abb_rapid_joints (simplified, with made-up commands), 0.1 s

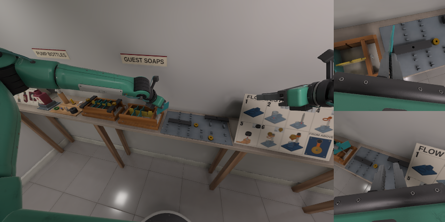R joints 100 86 -75 132 -96 57 28, 516 -325 1123, 75 35 -57, 42 -91 0, 18. L joints 115 35 -118 111 -104 46 53, 634 78 959, 49 -30 -82, -52 -86 0, 3. Torso joints 551. Base. Camera 139 5 1351, 76 6 -65, 8 -100 0
T_ROB_R: MoveAbsJ [99.8,86.4,-74.6,132.4,-95.5,57.2,27.6], v10, fine, tool0;
T_ROB_R: g_MoveTo 17.8;
T_ROB_L: MoveAbsJ [114.8,34.6,-117.7,110.6,-103.9,45.9,53.2], v10, fine, tool0;
T_ROB_L: g_MoveTo 3.1;
Set_torso [550.7];
Set_base [0.0,0.0,0.0];

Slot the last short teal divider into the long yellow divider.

T_ROB_L: MoveAbsJ [114.8,39.4,-119.2,113.6,-112.6,47.8,63.3], v300, fine, tool0;
T_ROB_L: g_MoveTo 0.2;
Set_base [0.0,-0.1,0.0];
